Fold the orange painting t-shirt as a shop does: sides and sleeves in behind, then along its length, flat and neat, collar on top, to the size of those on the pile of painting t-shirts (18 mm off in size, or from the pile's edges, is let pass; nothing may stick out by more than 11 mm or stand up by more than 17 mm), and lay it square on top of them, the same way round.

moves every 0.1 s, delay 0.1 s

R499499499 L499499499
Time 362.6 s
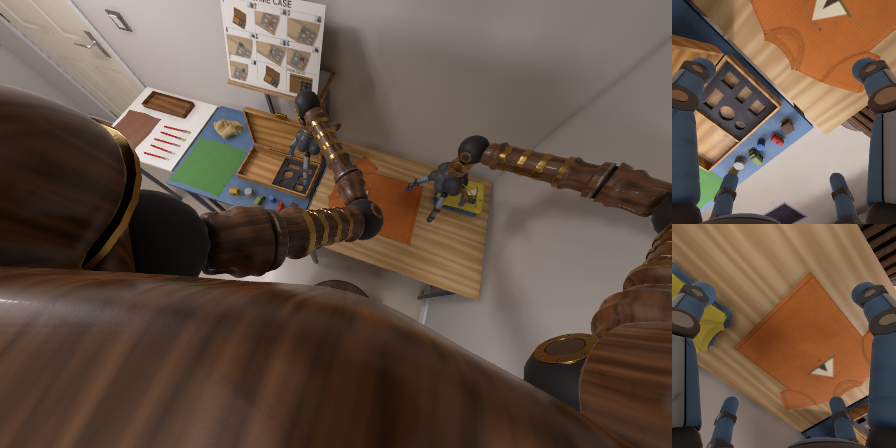C569 R603705360500600500405500531196t500390679i609500679m500609679r391500679e656585284 L479701401500600500595500469196t500610679i610500679m500390679r390500679e519637304 E518569

Li503500499r497500499
R498499499 Li513500495r487500495
L498500499i523500489r477500489
Li529500483r471500483
Li523500484r477500484
Li513500490r487500490
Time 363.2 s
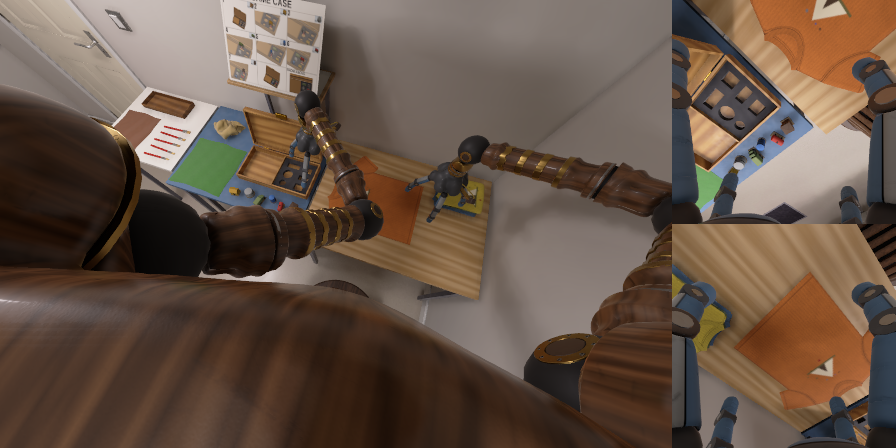C569 R603705360500600500405500531196t500390679i609500679m500609679r391500679e656585284 L479701401500600500595500469196t500610679i637500665m500390679r363500665e519637304 E518569

Li506500495r494500495
Li504500496
Li502500498
Ri503500499r497500499 Li503500498
Ri513500494r487500494 Li504500496
Ri523500489r477500489 Li502500498
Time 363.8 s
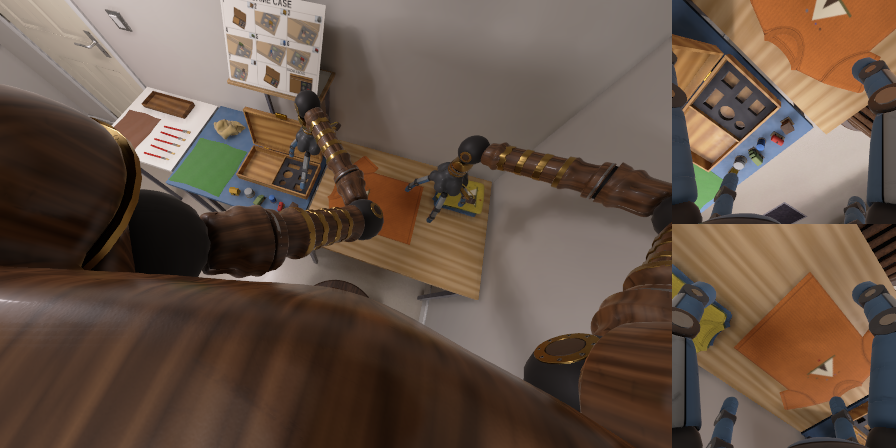C569 R603705360500600500405500531196t500390679i611500678m500609679r389500678e656585284 L479701401500600500595500469196t500610679i644500659m500390679r356500659e519637304 E518569

Ri526500486r474500486
Ri521500486r479500486
Ri514500489r486500489
Ri509500493r491500493
hold
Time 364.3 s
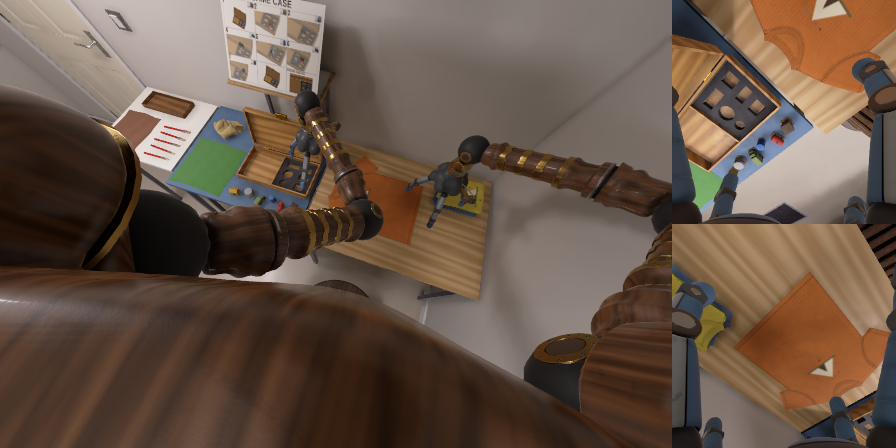C569 R603705360500600500405500531196t500390679i643500660m500609679r357500660e656585284 L479701401500600500595500469196t500610679i646500658m500390679r356500659e519637304 E518569

Rt500501500 Lt500499500m500501500
R498500499500502500500t500506500m500494500 L500501499500502500500t500494500m500506500
R498502498500505500500t500511500m500489500 L501503498500505500500t500488500m500512500
R498503498500508500500t500511500m500489500 L502504496500508500500t500489500m500512500
R498503498500510499500t500509500m500489500 L503504496500510500500t500491500m500511500
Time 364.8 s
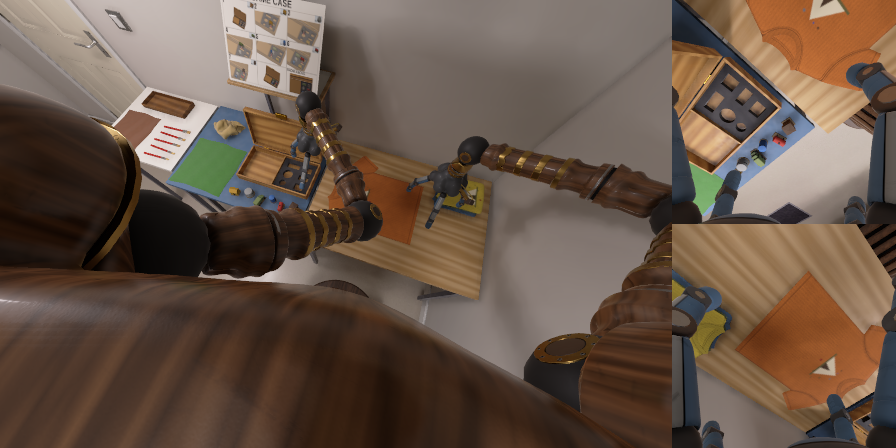C569 R603706360500600500407500536182t500399679i645500659m500601679r355500659e656586283 L480702400500600500593500464181t500600679i646500658m500400679r356500659e518638304 E518569

R497504498500511499500t500506500m500489500 L503505496500511499500t500494500m500511500
R497504498500511500500t500505500m500489500 L503507495500512499500t500495500m500511500
R497505497500512500500t500505500m500489500 L504507495500512500500t500495500m500511500
R497506497501513500500t500507500m500489500 L505507495500513500500t500493500m500511500
R497506497501514500500t500508500m500489500e497509500 L506507495500514499500t500492500m500510500
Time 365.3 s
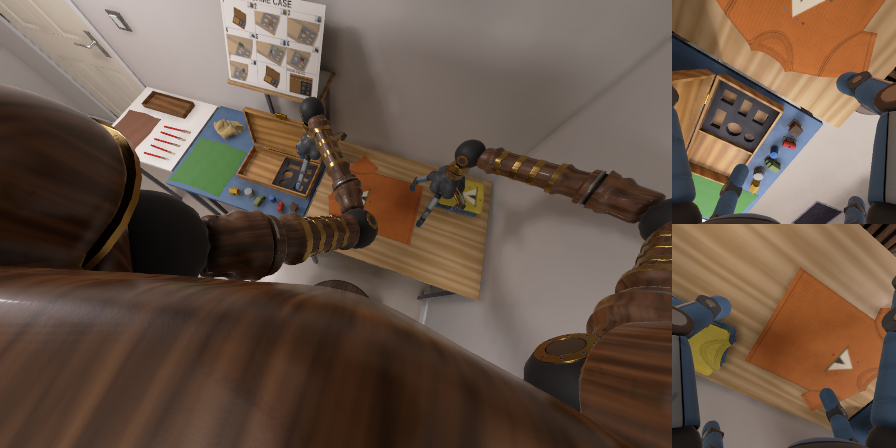C569 R602709359500600500417500556155t500410679i645500659m500584679r355500659e655590282 L483706398500600500583500444154t500590679i646500658m500416679r356500659e516642300 E518569

R497506497500515500500t500508500m500496500e497507501 L505508494500515500500t500492500m500504500
R496507496500516500500t500508500m500496500 L505509494500516500500t500492500m500504500
R496507496500516500500t500508500 L505509495500516499500t500492500
R497506497500516500500t500498500i501500499m500496500r499500499 L505509494500516499500t500501500m500505500r499500499
R497507497500517499500t500505500i498500501m500484499r502500501 L506509494500517500500t500494500i495500504m500517499r502500501
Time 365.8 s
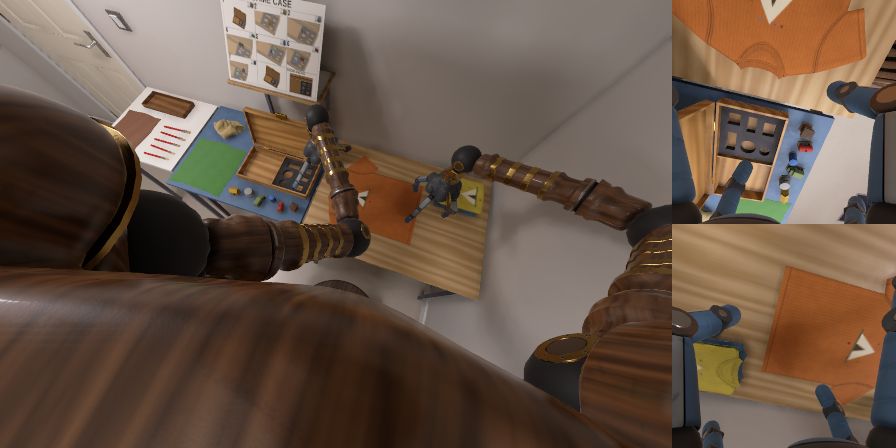C569 R601713358500600500437500578134t500422679i645500659m500576679r355500659e654595280 L487710396500600500563500422133t500577679i646500658m500425679r356500659e511647295 E518569

R496508496500517499500t500501500i501500499m500499500r499500499 L506509494500517500500t500499500i500500499m500500499r498500498
R496508496500517500500t500504500m500503500 L506509494500517499500t500497500i501500499m500496500r497500497e493506495
R496508496500517500500 L506509494500517499500t500499499r495500496e493506495
R497507497500517500500i505500496r495500496 L506509494500517500500r495500496e492507495
R497507497500517500500e496510498 L506509494500517500500e491507495
